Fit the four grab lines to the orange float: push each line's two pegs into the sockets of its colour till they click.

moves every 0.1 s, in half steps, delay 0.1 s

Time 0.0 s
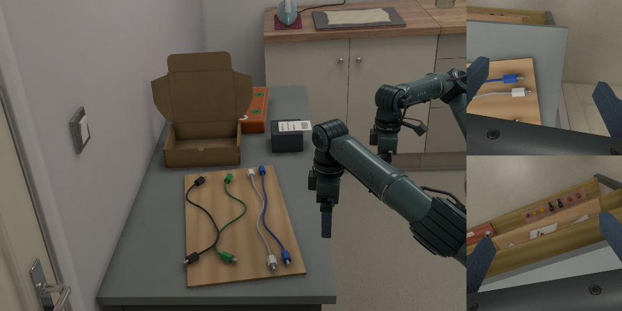C529 R588698563501600500475500403110e647657607 L538686499499600501476500403110e575646434

hold
R500494500 L500494500
R500482500e500482500 L500482500e500482500
R500466500e500464500 L500466500e500464500
R500454500e500456500 L500452500e500456500
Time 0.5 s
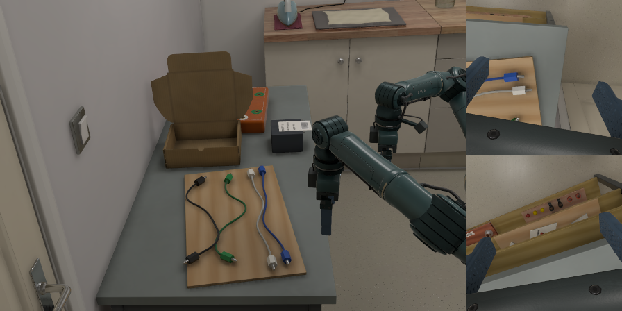C529 R588695563501600500475500403110e647655607 L538683499499600501475500403110e575645434

R500448500e499456498 L500448500e502456503
R500454500e499458498 L500454500e501458502
R500458500e500458500 L500460500e500460500
R500464500e501460502 L500466500e499460498
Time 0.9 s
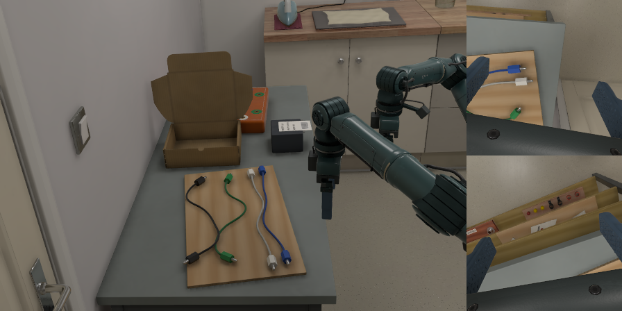C529 R588684563501600500476501403110e647646607 L539673499499600501475500403110e576635435

R500476500e501466502 L500476500e497464495
hold
hold
hold
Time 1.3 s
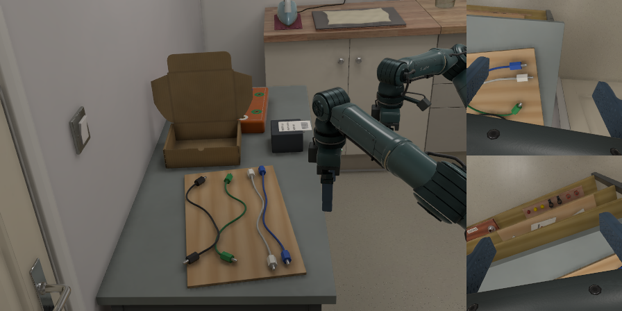C529 R588680563500600500475501403110e647639607 L539669499499600501476500403110e575629434

hold
hold
hold
B501497502
B503493506
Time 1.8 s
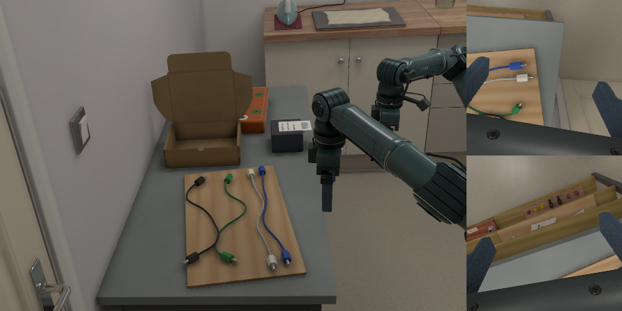C529 R588680563501600500475500403110e647639607 L538669499499600501476500403110e575629434

B506489509
B508486512
B509483514
B510480517
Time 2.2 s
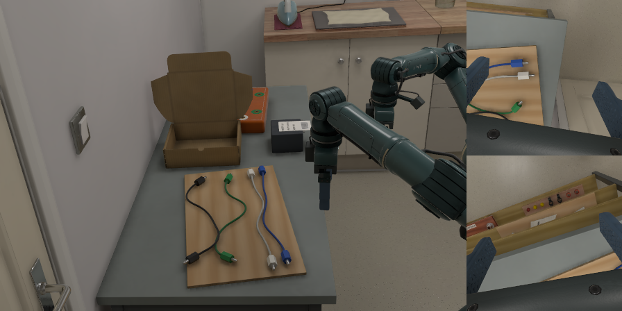C529 R584680567501600500478501402110e643639611 L537669501499600501478500402110e575629437

B512476520
B514473523
B515471525
B517469526
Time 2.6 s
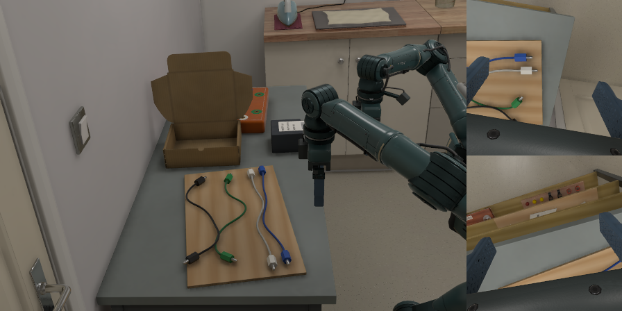C529 R578680572501600500484501401110e632639621 L534668504499600501484500401110e576629443

B518466528
B519465530
B519464531
B519463531
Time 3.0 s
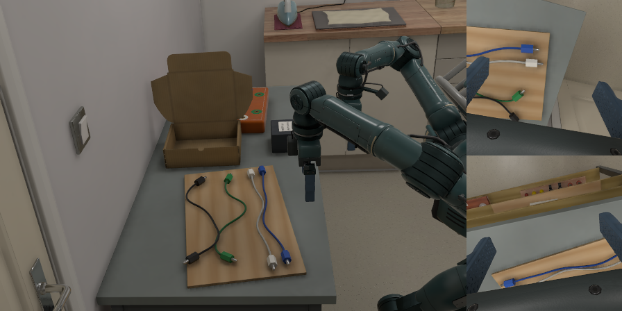C529 R565680582501600500493500400110e617639634 L527668510499600500493500400110e575629452

B520462532
B520462532
B520462532
B520463531
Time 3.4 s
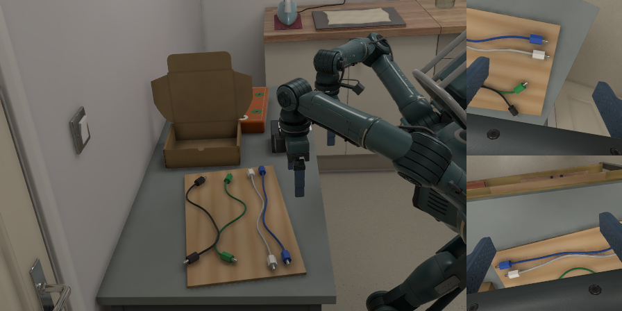C529 R552680590501600501502500400110e598639648 L522668515499600500502500400110e574629462

B519464531
B518465529
B517467528
B517469526
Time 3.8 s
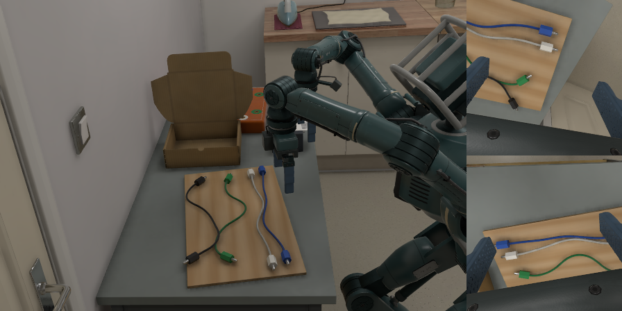C529 R537680598500600501512501401110e578639659 L514668520499600500512500401110e572629472

B516471525
B514474522
B512477520
B510480517
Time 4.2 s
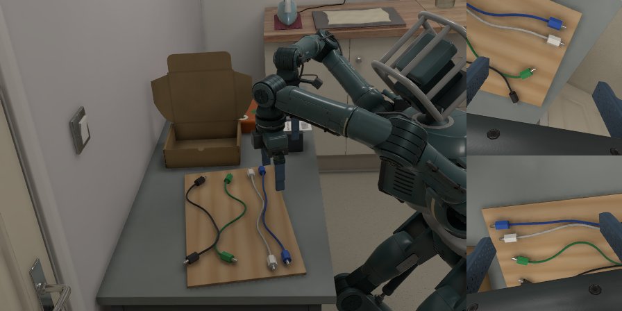C529 R525680602500600501519500402110e561639666 L508669523499600500519500402110e569629479

B508483514
B507486511
B505490508
B503494505
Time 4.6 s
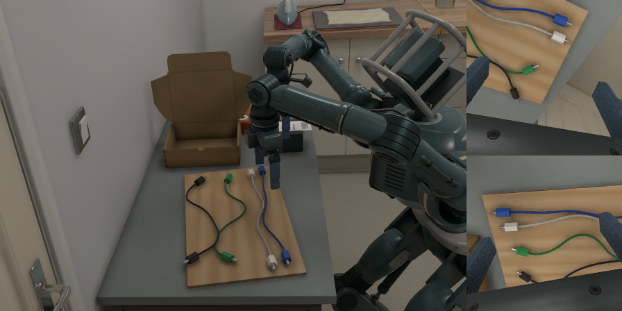C529 R519680604500600501523500403110e551639670 L505668524499600500523500403110e568629484

hold
hold
hold
R480506503501510502460 L487510501499498503460
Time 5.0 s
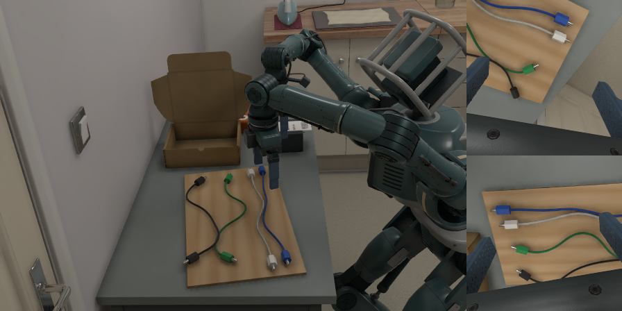C529 R518680604500600501524500403110e549639671 L505668524499600500524500403110e568629485

R459514506505520504460 L472522503499496506460
R441522508508528505460 L460532503495496508460
R431524507507532507460 L453536503494494509460
R430526508508536509465e482490474 L451538504495494510460
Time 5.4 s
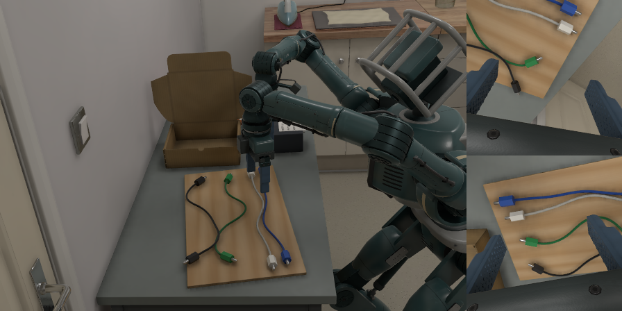C529 R509683606498600505508505400082e547639669 L498673525495600498527499404088e565631486

R433524508508536509500e482488471 L454538505497494511461
R437524508508536509500e479492470 L457536503497494511500
R437524508508536509500e476496468 L457536503495494510500
R440524509508536509500e473502467 L458536504495494510500
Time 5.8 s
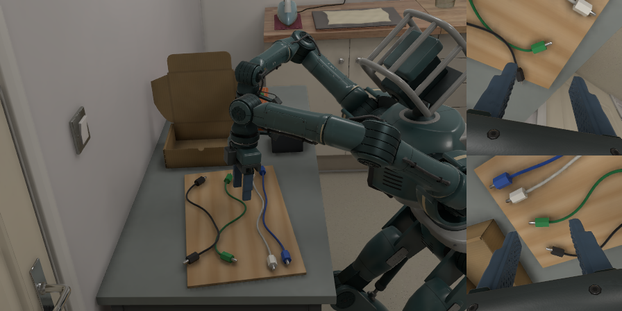C529 R496688607494599511484510402052e543637663 L489681525488599495531499405056e560634490

R444524508510536508500e469514472 L460534503495494510500
R446524507510536508500e468514470 L462534502495494510500
R448524506507536507500 L463534504496494509500
R450524507507536507500 L464532503496494509500
